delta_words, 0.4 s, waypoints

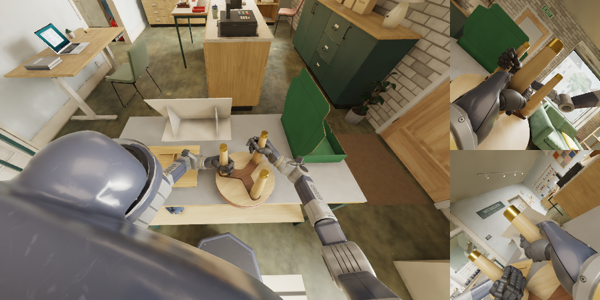R 91 517 383, -100 -2 1, 2 -21 98, 0, tips 36 70 105, 23 53 117, 5 33 97, -9 31 97, -20 36 96. L 27 556 278, 64 -4 -77, -74 24 -63, 0, tips 40 -69 97, 21 -43 111, 6 -29 79, -8 -24 77, -23 -38 105. Base. Head 32 54. Camera 704, -1 82 58, 100 1 0

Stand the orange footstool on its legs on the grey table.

R right 1 tipnear 1t495519482i498485491m501495485r501493484l505493489 L left 1 tipnear 1 tipleft 2t500487488i499504498m500498495r500501496l506506496 B500500500 E500500
